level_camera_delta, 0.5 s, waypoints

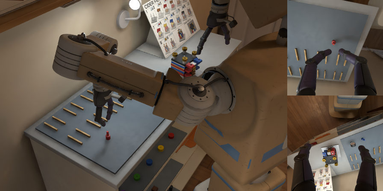R 274 604 1079, 0 100 0, -85 0 -53, 126, tips 0 -74 146, 0 74 147. L -137 760 822, 0 100 0, -39 0 -92, 19, tips 0 18 146, 0 -17 147. Base. Camera 871, 0 62 78, 100 0 0

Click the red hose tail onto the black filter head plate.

R500500501 L501572506500500500499t500500500i500500500 B500500500
